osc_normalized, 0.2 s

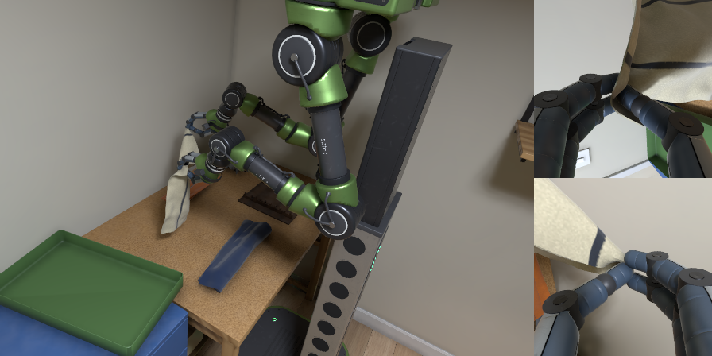R 599 -34 356, 87 14 -46, 46 8 89, 0, tips 0 -1 144, 12 10 146, -12 10 147. L 432 196 347, 89 -14 -43, -43 7 -90, 0, tips 0 2 145, 12 -7 144, -12 -7 148. Base. Camera -210 935 939, 37 -77 -52, -86 -50 13

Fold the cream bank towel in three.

[0.127, 0.049, -0.034, -0.006, 0.013, 0.060, 1.00, 0.000, 0.000, 0.000, 0.000, 0.000, 0.000, 0.000, 0.000, 0.000, -0.045, -0.115, -0.039, 0.012, 0.015, -0.053, 1.00, 0.000, 0.000, 0.000, 0.000, 0.000, 0.000, 0.000, 0.000, 0.000, 0.000, 0.000, 0.000]
